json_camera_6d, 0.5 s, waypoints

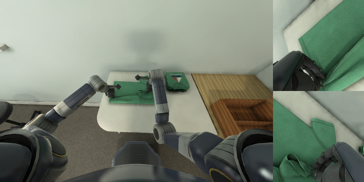R 94 -4 720, -1 76 65, 5 -65 76, 0, tips 15 43 123, 21 55 125, 4 53 124, -13 50 122, -27 52 110. L -186 46 692, -2 76 65, -6 65 -76, 0, tips 15 -46 121, 21 -54 125, 4 -57 124, -12 -52 122, -27 -55 109. Base. Head 0 54. Camera 1419, 0 -59 -81
{"right": {"position": [0.094, -0.004, 0.720], "rotation": [-0.999, -0.044, 0.030, 0.051, -0.648, 0.760], "gripper": 0.000, "thumb": [0.015, 0.043, 0.123], "index": [0.021, 0.055, 0.125], "middle": [0.004, 0.053, 0.124], "ring": [-0.013, 0.050, 0.122], "little": [-0.027, 0.052, 0.110]}, "left": {"position": [-0.186, 0.046, 0.692], "rotation": [0.998, 0.049, -0.032, -0.057, 0.645, -0.762], "gripper": 0.000, "thumb": [0.015, -0.046, 0.121], "index": [0.021, -0.054, 0.125], "middle": [0.004, -0.057, 0.124], "ring": [-0.012, -0.052, 0.122], "little": [-0.027, -0.055, 0.109]}, "base": [0.000, 0.000, 0.000], "head": [0.000, 0.943]}

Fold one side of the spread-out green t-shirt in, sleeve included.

{"right": {"position": [0.094, 0.001, 0.715], "rotation": [-0.999, -0.044, 0.030, 0.051, -0.649, 0.759], "gripper": 0.000, "thumb": [0.017, 0.054, 0.118], "index": [0.020, 0.045, 0.121], "middle": [0.004, 0.052, 0.124], "ring": [-0.013, 0.050, 0.122], "little": [-0.027, 0.052, 0.110]}, "left": {"position": [-0.186, 0.048, 0.691], "rotation": [0.998, 0.049, -0.032, -0.056, 0.647, -0.761], "gripper": 0.000, "thumb": [0.017, -0.054, 0.118], "index": [0.020, -0.048, 0.122], "middle": [0.004, -0.055, 0.123], "ring": [-0.012, -0.052, 0.122], "little": [-0.027, -0.055, 0.109]}, "base": [0.000, 0.000, 0.000], "head": [-0.002, 0.943]}
